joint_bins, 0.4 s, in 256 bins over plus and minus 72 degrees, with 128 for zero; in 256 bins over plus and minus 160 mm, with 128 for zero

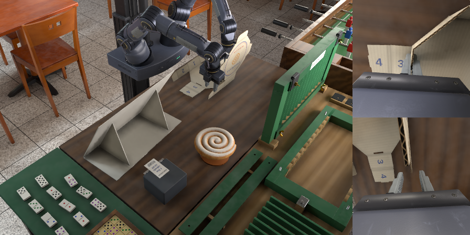R joints -1 49 4 57 -11 82 -82, 591 -177 89, -12 21 -97, 99 0 -12, 38. L joints -25 38 -15 100 -17 43 25, 485 119 15, 9 0 -100, 1 -100 0, 2. Torso joints 418. Base. Camera 1296 -1232 1046, -49 55 -68, 75 66 0

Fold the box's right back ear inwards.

128 130 128 137 127 117 130 46 128 128 128 128 128 128 128 0 128 128 128 128
